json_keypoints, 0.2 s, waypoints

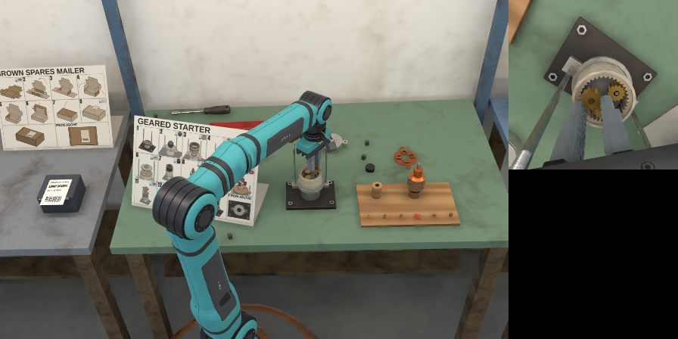R 332 -396 136, 0 0 -100, -44 90 0, 17. Base. Camera -911 141 1391, 71 -19 -68, -33 -94 -7
{"arm": {"points": [332.4, -396.4, 256.0, 340.6, -412.6, 136.0, 324.3, -379.7, 136.0]}, "base": [0.0, 0.0, 0.000]}

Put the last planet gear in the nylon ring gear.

{"arm": {"points": [332.9, -396.3, 253.8, 337.4, -405.1, 133.8, 328.5, -387.2, 133.8]}}
